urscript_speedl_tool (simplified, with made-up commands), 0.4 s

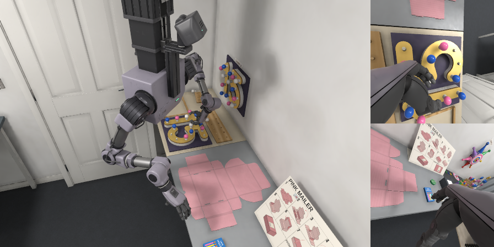R -56 1118 724, -5 99 -10, 90 0 -44, 96, tips 15 -12 123, 26 105 124, 5 106 125, -16 106 122, -40 102 103. L 24 1144 1477, -80 31 52, -9 -91 41, 40, tips 15 -20 124, 23 -75 125, 5 -74 125, -11 -40 66, -27 -38 60. Base. Camera 2082, -1 63 78, 100 2 0

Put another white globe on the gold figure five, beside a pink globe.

right: speedl(in_tool([0.000, 0.000, 0.000, 0.00, 0.00, 0.00]), a=5)
right: rq_move(0)
right: set_thumb([0.000, 0.000, 0.000])
right: set_index([0.000, 0.000, 0.000])
right: set_middle([0.000, 0.000, 0.000])
right: set_ring([0.000, 0.000, 0.000])
right: set_little([0.000, 0.000, 0.000])
left: speedl(in_tool([-0.057, 0.012, -0.002, -0.04, -0.50, 0.53]), a=5)
left: rq_move(150)
left: set_thumb([0.000, 0.000, 0.000])
left: set_index([0.000, 0.000, 0.000])
left: set_middle([0.000, 0.000, 0.000])
left: set_ring([0.000, 0.000, 0.000])
left: set_little([0.000, 0.000, 0.000])
set_base([0.000, 0.000, 0.000])
